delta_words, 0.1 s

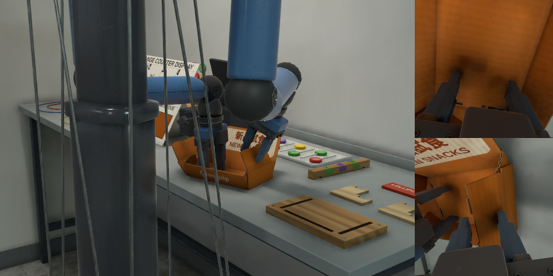R 121 382 1363, -31 91 27, 74 41 -53, 39. L 17 452 1436, 5 100 -3, -59 0 -81, 65. Base. Camera 468, 0 25 97, 100 0 0

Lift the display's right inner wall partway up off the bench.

R right 21 up 10 near 12 tipnear 1 tipright 2 close 1 L down 12 tipright 1 B500500500
